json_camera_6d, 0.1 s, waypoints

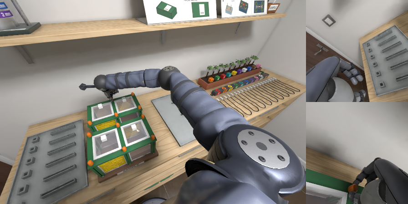R -268 -23 734, -1 71 71, -16 -70 70, 5, tips 16 32 124, 16 59 125, 7 45 63, -10 43 56, -22 42 51. L -520 264 220, 0 72 69, 62 54 -56, 18, tips 15 -30 124, 24 -63 125, 6 -64 126, -10 -40 66, -22 -39 59. Base. Head -38 44. Camera 693, 0 -72 -69
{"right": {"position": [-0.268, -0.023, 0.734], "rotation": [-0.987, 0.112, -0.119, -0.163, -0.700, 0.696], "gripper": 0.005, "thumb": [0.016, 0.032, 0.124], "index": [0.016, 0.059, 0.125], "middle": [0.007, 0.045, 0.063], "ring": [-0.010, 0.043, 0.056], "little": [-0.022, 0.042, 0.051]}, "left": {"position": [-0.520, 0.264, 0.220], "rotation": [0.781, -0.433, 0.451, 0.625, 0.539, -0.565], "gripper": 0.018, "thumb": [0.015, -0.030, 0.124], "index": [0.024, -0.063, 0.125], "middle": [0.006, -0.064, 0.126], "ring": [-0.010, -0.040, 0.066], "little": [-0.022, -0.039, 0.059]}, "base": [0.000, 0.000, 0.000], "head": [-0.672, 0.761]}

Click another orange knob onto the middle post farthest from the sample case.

{"right": {"position": [-0.268, -0.022, 0.735], "rotation": [-0.987, 0.113, -0.117, -0.162, -0.698, 0.698], "gripper": 0.008, "thumb": [0.015, 0.029, 0.124], "index": [0.016, 0.061, 0.125], "middle": [0.007, 0.045, 0.063], "ring": [-0.010, 0.043, 0.056], "little": [-0.021, 0.040, 0.052]}, "left": {"position": [-0.519, 0.264, 0.218], "rotation": [0.781, -0.433, 0.451, 0.625, 0.540, -0.564], "gripper": 0.018, "thumb": [0.015, -0.030, 0.124], "index": [0.024, -0.063, 0.125], "middle": [0.006, -0.065, 0.125], "ring": [-0.010, -0.042, 0.065], "little": [-0.021, -0.039, 0.059]}, "base": [0.000, 0.000, 0.000], "head": [-0.670, 0.762]}
